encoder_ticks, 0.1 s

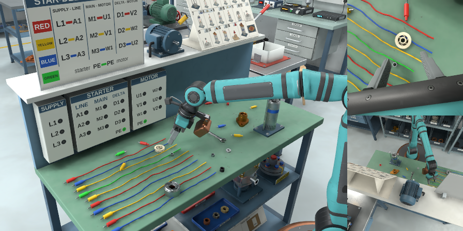R joints -34 1 104 6 51 166, 622 400 70, 30 29 -91, 71 -70 0, 61. Base. Camera -304 1097 811, 70 -53 -48, -60 -80 2
1660,2057,3233,2113,2625,3938,61,0,0,2048

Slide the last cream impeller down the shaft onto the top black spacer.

1653,2097,3204,2114,2611,3940,61,0,0,2048
